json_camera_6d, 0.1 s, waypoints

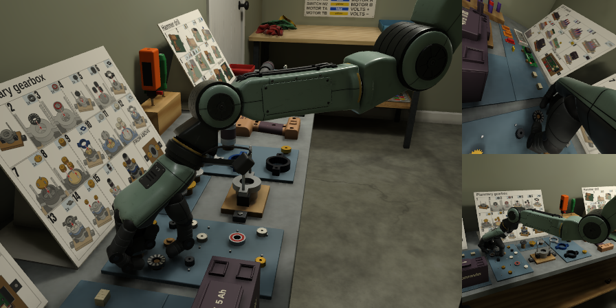R -118 168 666, 0 91 41, -85 22 -48, 20, tips 22 28 128, 23 83 130, 8 52 90, -13 48 80. Camera 437, 0 -91 -42
{"arm": {"position": [-0.118, 0.168, 0.666], "rotation": [0.531, 0.350, -0.772, -0.848, 0.221, -0.482], "gripper": 0.020, "thumb": [0.022, 0.028, 0.128], "index": [0.023, 0.083, 0.130], "middle": [0.008, 0.052, 0.090], "ring": [-0.013, 0.048, 0.080]}}

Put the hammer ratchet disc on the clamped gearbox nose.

{"arm": {"position": [-0.118, 0.168, 0.666], "rotation": [0.531, 0.351, -0.772, -0.848, 0.220, -0.483], "gripper": 0.019, "thumb": [0.022, 0.029, 0.128], "index": [0.023, 0.082, 0.130], "middle": [0.008, 0.052, 0.090], "ring": [-0.013, 0.048, 0.080]}}
